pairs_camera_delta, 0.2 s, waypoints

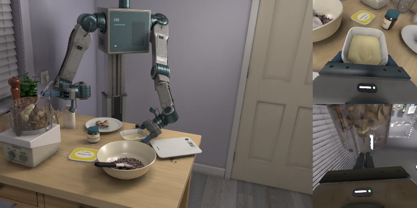R -487 -45 1271, -61 8 -79, 78 23 -58, 9. L -99 173 1427, -81 57 -15, -39 -33 86, 98. Camera 691, 5 -94 -34

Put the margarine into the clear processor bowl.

R: position x=+4 y=-2 z=+6 rotation rx=+0.1 ry=+0.0 rz=+0.0 grip=-9 | L: position x=+0 y=+0 z=+0 rotation rx=-0.1 ry=+0.0 rz=+0.0 grip=-3
